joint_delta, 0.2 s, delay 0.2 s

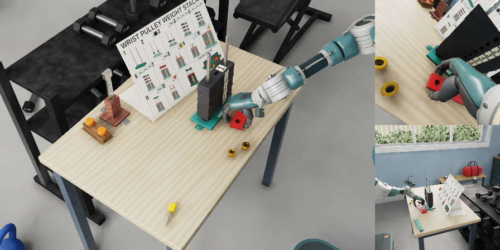R joints 54 46 -91 98 21 -48 70, 539 -124 18, 2 0 -100, 98 17 2, 56, tips 15 11 125, 24 82 125, 6 83 125, -10 40 66, -22 39 59. Torso joints 729. Base. Camera 112 784 1108, 38 -54 -75, -82 -58 0

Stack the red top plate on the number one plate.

R558561496549571495404501t500499500i500500500m500500500r500500500l500499501 B500500500
